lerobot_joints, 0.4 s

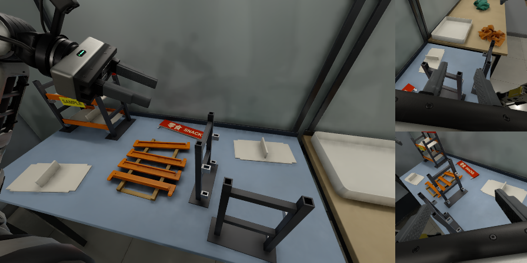R joints 29 59 5 120 -69 76 -19, 402 -210 403, 37 82 -44, 89 -44 -7, 110. L joints 8 60 35 131 -62 81 -31, 332 235 417, 41 -81 -42, -91 -36 -20, 46. Torso joints 443. Base. Head 24 39. Camera 118 35 547, 70 32 -63, 41 -91 0
{"right_j1.pos": 29.3, "right_j2.pos": 59.2, "right_j3.pos": 4.9, "right_j4.pos": 120.2, "right_j5.pos": -69.3, "right_j6.pos": 76.4, "right_j7.pos": -18.5, "right_grip.pos": 100, "left_j1.pos": 8.0, "left_j2.pos": 59.9, "left_j3.pos": 34.8, "left_j4.pos": 130.6, "left_j5.pos": -61.9, "left_j6.pos": 80.7, "left_j7.pos": -30.9, "left_grip.pos": 42, "t1.pos": 443.1, "forward.pos": 0.0, "left.pos": 0.0, "turn_left.pos": 0.0, "pan.pos": 24.4, "tilt.pos": 39.4}

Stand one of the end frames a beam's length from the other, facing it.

{"right_j1.pos": 27.8, "right_j2.pos": 62.7, "right_j3.pos": 6.0, "right_j4.pos": 117.0, "right_j5.pos": -71.0, "right_j6.pos": 80.8, "right_j7.pos": -19.1, "right_grip.pos": 100, "left_j1.pos": 21.6, "left_j2.pos": 77.7, "left_j3.pos": 6.2, "left_j4.pos": 132.9, "left_j5.pos": -60.8, "left_j6.pos": 65.6, "left_j7.pos": -29.9, "left_grip.pos": 42, "t1.pos": 442.8, "forward.pos": 0.0, "left.pos": 0.0, "turn_left.pos": 0.0, "pan.pos": 24.3, "tilt.pos": 39.4}
